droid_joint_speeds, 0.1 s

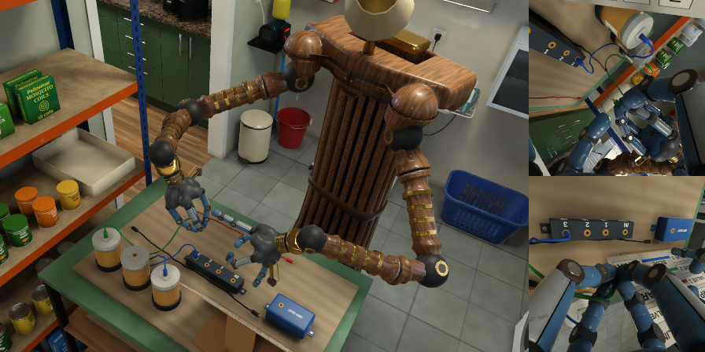R joints 36 69 -72 90 93 -93 -13, 703 -69 262, -17 45 -88, 46 82 33, 7, tips 0 -15 178, 12 0 179, 1 11 178, -14 -1 181. L joints 63 56 -84 117 77 -56 -113, 693 86 270, 38 -73 -56, 91 41 7, 29, tips 0 24 163, 146 0 157, 0 -24 163, -146 0 158. Torso joints 440. Base. Camera 1339 731 1364, -58 -50 -65, -71 69 11

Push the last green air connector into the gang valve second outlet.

[-0.06, 0.05, -0.32, 0.38, -0.61, 0.06, 0.54, 1.00, 0.000, 0.000, 0.000, 0.000, 0.000, 0.000, 0.000, 0.000, 0.000, 0.000, 0.000, 0.000, 0.00, 0.00, 0.00, 0.00, 0.00, 0.00, 0.00, 0.85, 0.000, 0.000, 0.000, 0.000, 0.000, 0.000, 0.000, 0.000, 0.000, 0.000, 0.000, 0.000, -0.001, 0.000, 0.000, 0.00]
